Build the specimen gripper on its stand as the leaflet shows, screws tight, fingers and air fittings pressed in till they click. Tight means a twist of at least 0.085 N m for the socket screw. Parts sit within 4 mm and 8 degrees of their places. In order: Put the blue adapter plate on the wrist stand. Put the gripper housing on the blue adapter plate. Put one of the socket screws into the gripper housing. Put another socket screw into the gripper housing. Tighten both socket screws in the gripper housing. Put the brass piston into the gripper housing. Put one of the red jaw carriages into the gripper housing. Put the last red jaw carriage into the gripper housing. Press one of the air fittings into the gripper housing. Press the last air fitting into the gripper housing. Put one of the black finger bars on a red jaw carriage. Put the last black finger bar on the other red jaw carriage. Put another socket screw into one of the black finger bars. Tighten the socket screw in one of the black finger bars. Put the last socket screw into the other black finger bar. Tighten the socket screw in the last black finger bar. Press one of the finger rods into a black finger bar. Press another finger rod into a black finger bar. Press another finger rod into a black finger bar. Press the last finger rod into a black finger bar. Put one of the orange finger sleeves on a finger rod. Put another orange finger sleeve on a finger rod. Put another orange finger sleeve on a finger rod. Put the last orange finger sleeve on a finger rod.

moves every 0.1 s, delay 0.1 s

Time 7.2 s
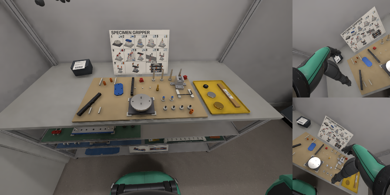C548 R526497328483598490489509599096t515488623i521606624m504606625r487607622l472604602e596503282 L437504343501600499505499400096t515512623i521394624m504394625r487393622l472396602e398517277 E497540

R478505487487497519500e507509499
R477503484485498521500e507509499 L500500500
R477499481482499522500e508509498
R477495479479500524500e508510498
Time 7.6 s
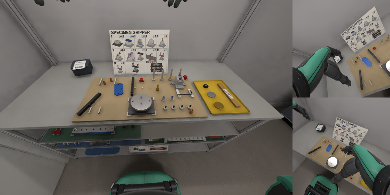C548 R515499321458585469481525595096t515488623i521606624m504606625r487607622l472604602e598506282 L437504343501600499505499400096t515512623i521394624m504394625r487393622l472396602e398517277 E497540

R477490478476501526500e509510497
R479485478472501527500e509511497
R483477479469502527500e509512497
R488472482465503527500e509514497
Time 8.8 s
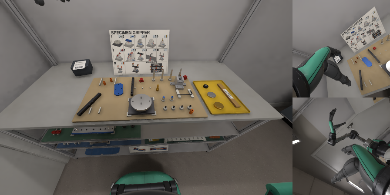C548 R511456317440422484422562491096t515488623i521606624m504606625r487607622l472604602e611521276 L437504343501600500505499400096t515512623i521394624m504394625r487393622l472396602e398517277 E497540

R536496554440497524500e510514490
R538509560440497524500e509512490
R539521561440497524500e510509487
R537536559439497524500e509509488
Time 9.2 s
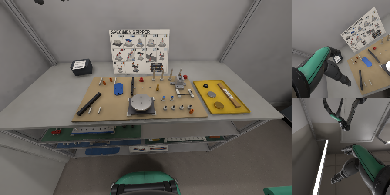C548 R527455344467424556411505455096t515488623i521606624m504606625r487607622l472604602e615526271 L437504343501600499505499400096t515512623i521394624m504394625r487393622l472396602e399517277 E497540

R535549555439498524500e508510489
R533562549439499524500e508508488
R530571540440500522500e508506488
R525578526441500520500e506507490
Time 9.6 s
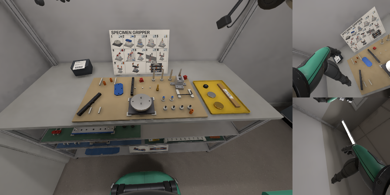C548 R542481369480490598423441478096t515488623i521606624m504606625r487607622l472604602e618530266 L437504343501600499505499400096t515512623i521394624m504394625r487393622l472396602e398517277 E497540

R521581512442500519500e506507490
R516577499445500516500e506503489
R511569487450499512500
R508559478455498509500
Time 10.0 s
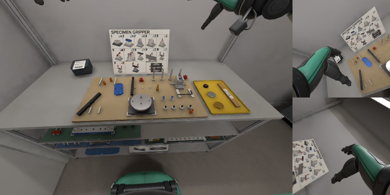C548 R550517372473561574440429537096t515488623i521606624m504606625r487607622l472604602e621532262 L437504343501600499505499400096t515512623i521394624m504394625r487393622l472396602e399517277 E497540

R507550473459497505500
R507540470464496502500
R508533469469496500500
R509526470474495498500
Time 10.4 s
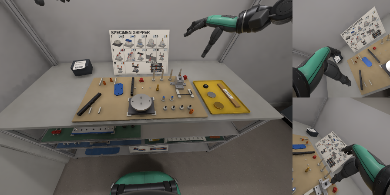C548 R552539358465589528442456568096t515488623i521606624m504606625r487607622l472604602e622532260 L437504343501600499505499400096t515512623i521394624m504394625r487393622l472396602e398517277 E497540

R510519472478494497500
R510514475482493496500
R510511478485493496500
R510508480488493496500
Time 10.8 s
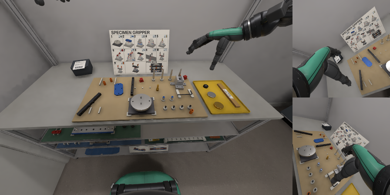C548 R557548346468595496434481573096t515488623i521606624m504606625r487607622l472604602e622532259 L437504343501600499505499400096t515512623i521394624m504394625r487393622l472396602e398517277 E497540

R510505483490494496500
R509503485491494496500
R507503487493495497500
R506502491495496497500e500496500
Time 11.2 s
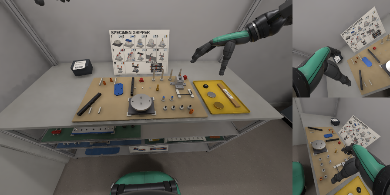C548 R561550338474594480427495568096t515488623i521606624m504606625r487607622l472604602e622532259 L437504343501600499505499400096t515512623i521394624m504394625r487393622l472396602e398517277 E497540

R505501494496497498500
R502499496
hold
hold
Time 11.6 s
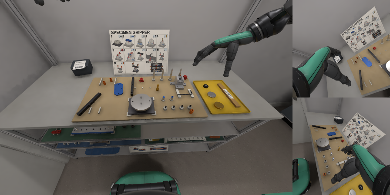C548 R563550335477594475425500566096t515488623i521606624m504606625r487607622l472604602e622531259 L437504343501600499505499400096t515512623i521394624m504394625r487393622l472396602e399517277 E497540

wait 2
Li501500500m501500500r500516501l500505502
Li502500500r500543492l502529507
Li502500500m502500500r502562465l506558491
Lr503547448l507558463
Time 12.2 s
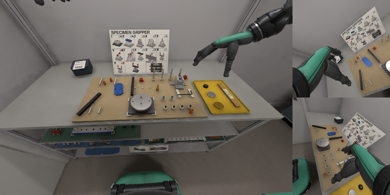C548 R563550335477594475425500566096t515488623i521606624m504606625r487607622l472604602e622531259 L437504343501600499505499400096t515512623i522395624m505394625r487426618l473416609e399517277 E497540

Ll505531455
Lr501503481l501506468
hold
L500500500t500499500i501505501m500502500r500499496l500500495
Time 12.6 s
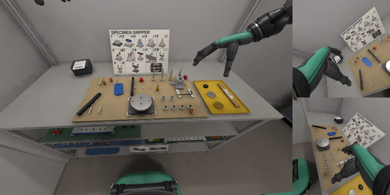C548 R563550335477594475425500566096t515488623i521606624m504606625r487607622l472604602e622531259 L437504343501600499505499400096t515512623i523394624m506394625r490461570l479461562e399517277 E497540

L502508502500504500500t500493501i501510501m500507500l500500498e494502495
L504519504500508500500t500488501i500514501m500512500e490506493
L505532507500514500500t500485501i500511500m500512500e487516492
L507544510500519500500t500494500i500504500m500510500e488525494
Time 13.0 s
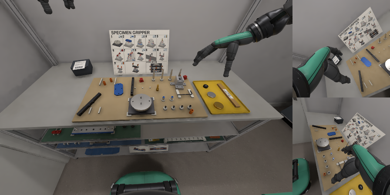C548 R563550335477594475425500566096t515488623i521606624m504606625r487607622l472604602e622531259 L438509345500600499497499400082t515503624i524407626m506403625r490460567l479461560e396518276 E497540

L509548511500521500500t500495500i500502500m500505500e489528493
L509550511500522500500t500494500i500503500r500500499e492528495
L509551511500522499500t500498500i500501500m500501500e496529498
L510552512500522499500
